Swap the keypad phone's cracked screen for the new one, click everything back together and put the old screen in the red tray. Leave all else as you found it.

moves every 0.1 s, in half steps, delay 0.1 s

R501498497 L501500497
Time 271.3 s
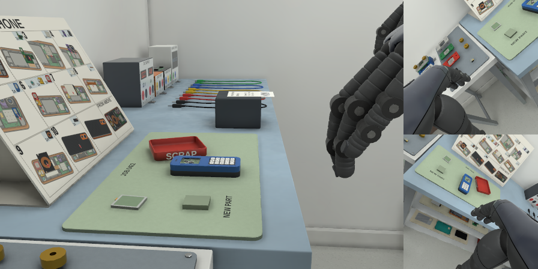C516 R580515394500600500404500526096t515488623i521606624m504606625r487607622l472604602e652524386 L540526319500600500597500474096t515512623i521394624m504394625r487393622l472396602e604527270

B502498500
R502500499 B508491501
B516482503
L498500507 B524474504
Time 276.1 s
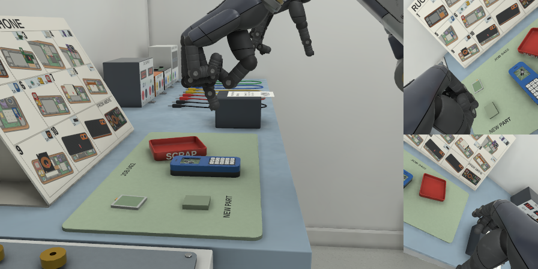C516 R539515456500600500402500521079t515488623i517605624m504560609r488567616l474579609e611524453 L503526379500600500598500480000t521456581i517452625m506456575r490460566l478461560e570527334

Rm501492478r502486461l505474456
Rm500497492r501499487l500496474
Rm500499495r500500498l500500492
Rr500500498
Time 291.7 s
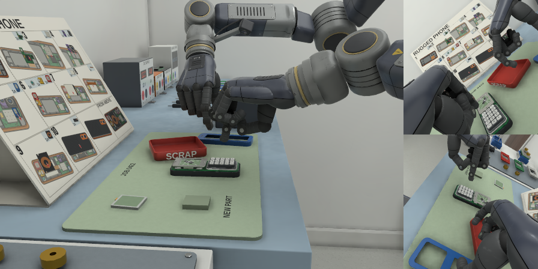C516 R504548441519598495476499403040t515509616i515584618m506544574r490540566l479539559e572504479 L508545405454587519580550468000t521456580i517454624m506457575r490460566l478461560e590527317

R471500408499492502500e451494469 L495512503
R473504408499490504500t500500499 L495510503
R474512412499490504500 L495510503
R477522425499492502500 L495510503
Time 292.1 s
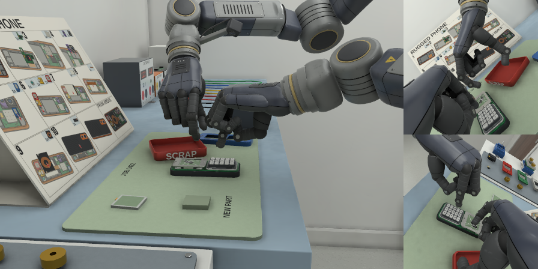C516 R497548421518598495483498401040t515509615i515584617m506544574r490540566l479539559e562503472 L506548406454586519580550468000t521456580i517454624m506457575r490460566l478461560e589527318

R485528450 L497504503
R494526475499498502500 L499500502
R499514490 L500500502
hold
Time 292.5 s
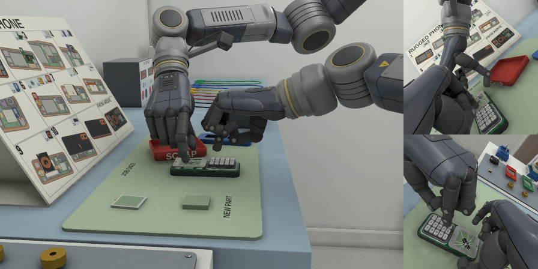C516 R493554409517598496487498401040t515509615i515584617m506544574r490540566l479539559e556503465 L505549407454587519580550468000t521456580i517454624m506457575r490460566l478461560e588527319

hold
hold
R502498500
hold
R504496499 L504498499
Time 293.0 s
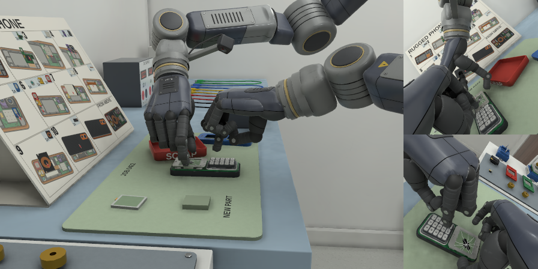C516 R493554409517598495487497401040t515509615i515584617m506544574r490540566l479539559e556503465 L505549407454587519580550468000t521456580i517454624m506457575r490460566l478461560e588527319

hold
hold
hold
R502516500t500502497i500497495 L501512498
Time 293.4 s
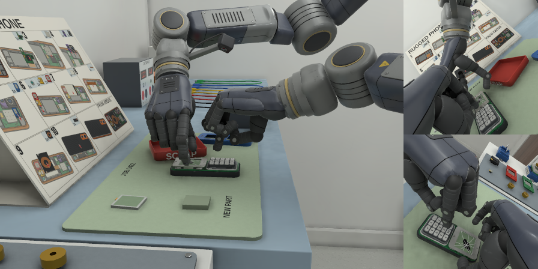C516 R493554409517598495487497401040t515509615i515584617m506544574r490540566l479539559e556503465 L505549407454586519580550468000t521456580i517454624m506457575r490460566l478461560e588527319

R502530500t501505493i500495493 L501524498
R502528500t501505493i501495493 L501526498
R502516500t501505495i501496496 L504520499
R502508500t500504497i500496497 L506514499
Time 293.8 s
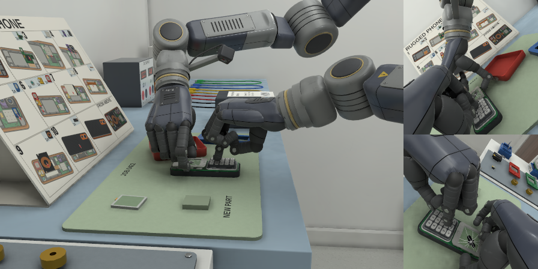C516 R493559409517598495488497401032t516514608i516579609m506544574r490540566l479539559e556504464 L505554407454586519580550468000t521456580i517454624m506457575r490460566l478461560e589527319

R502504500t500505499i500496499 L505514497i500498501
Rt500501500i500495500 L505514497
Rt500499500i501495500 L503516497498500499500
Rt500501500i500499500
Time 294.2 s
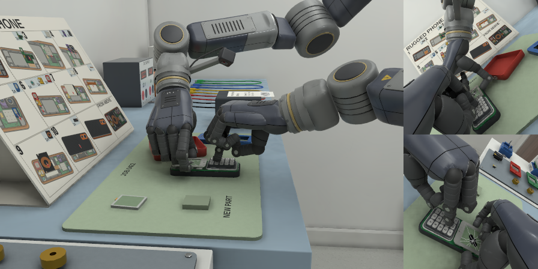C516 R494560409517599495487497401027t516517607i516574608m506544574r490540566l479539559e556504463 L506554407453586520580551468000t521456580i517450625m506457575r490460566l478461560e589527318

Rt501505499i501497499m500500499r500500499 Li500502499
Rt501510497i501494497m500500497r500500497l500501498 Li500503499
Rt501514497i502489496l501500497
Rm500500497r500500497l501500497 L501518498
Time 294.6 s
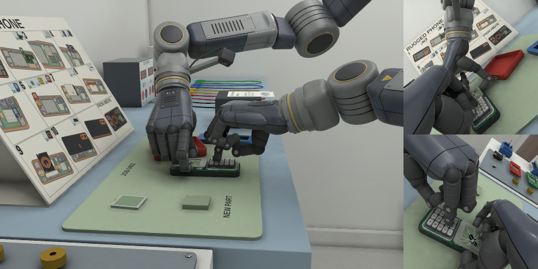C516 R493560409517599495487497401026t516518607i517574608m506544572r490540565l479539558e556504463 L506554407453586520580551468000t521456580i517450625m506457575r490460566l478461560e589527318

R501496498m500500497r500500497l501500497
R501494498m500500497r500500497 Li501504499
R501492498t501512496m500500497r500500497l500500498 L501520498i501505498
R500490498m500500497r500500497l500500498
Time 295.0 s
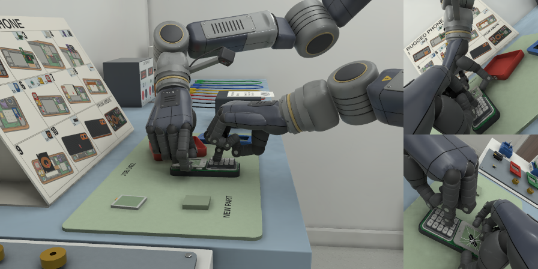C516 R493560409517598495487497401026t516517608i517574608m506544569r491540561l480539555e556504463 L506554407453586520579552468000t521456580i517450625m506457575r490460566l478461560e589527318

R500488498 L503520497
R500484498t501513496i501490496m500500497r500501497l500501498 L505522497
R502486500t500512496i501490496m500500497e496492509
R502488501
